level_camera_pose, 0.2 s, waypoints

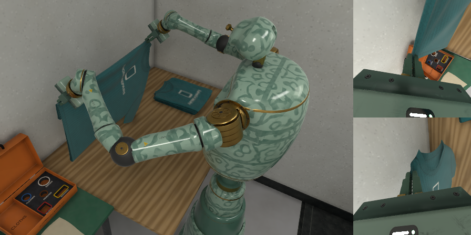R -114 711 1434, -62 71 33, 63 70 -33, 4. L -408 708 867, -63 71 32, 63 70 -32, 4. Base. Camera 1203, 4 66 75, 100 -6 0
R471678609438571533563570467004 L398677467437571532563570468004 B500500500

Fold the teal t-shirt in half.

R477682606439572532564569466001 L403681464438572532564570467001
